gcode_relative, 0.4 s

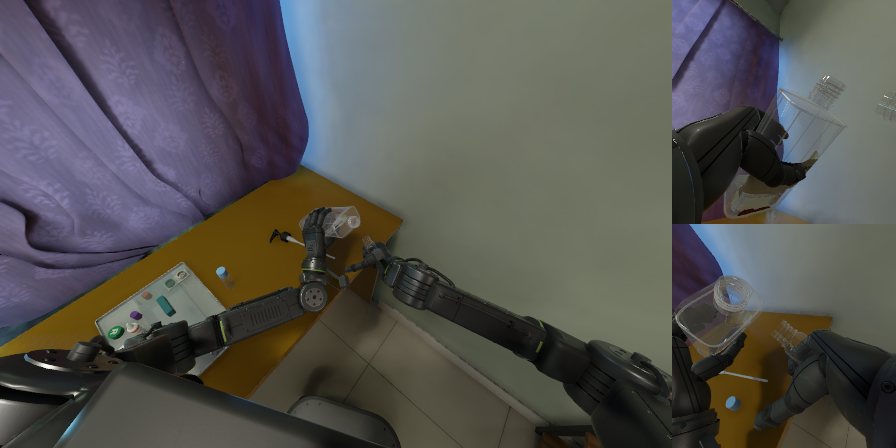R 480 55 874, 8 80 -60, 96 -21 -16, 29, tips 13 -12 102, 14 28 52, 4 31 57, -8 27 50, -20 33 46. L 540 137 926, 97 -20 -13, -21 -46 -86, 43, tips 15 -11 104, 17 -67 105, 3 -66 105, -11 -65 102, -23 -65 91. Base. Head 14 49. Camera 129 20 1397, 64 16 -75, 25 -97 0

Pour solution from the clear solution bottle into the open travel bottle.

T1 G91 G1 X0.0 Y0.0 Z0.0 A0.0 B0.0 C0.0 S33.2
T2 G91 G1 X-1.6 Y-3.3 Z10.9 A9.8 B-4.4 C-0.3 S27.9
